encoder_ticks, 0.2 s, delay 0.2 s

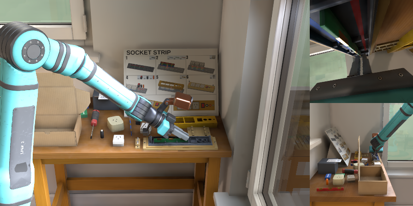R joints 6 8 127 -92 34 121, 724 -193 39, 54 -62 -57, 76 65 0, 8. Base. Camera -410 -989 918, 68 57 -47, 64 -77 0
2114,2133,3496,1003,2438,3421,8,0,0,2048

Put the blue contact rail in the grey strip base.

2115,2121,3493,1019,2429,3392,9,0,0,2048
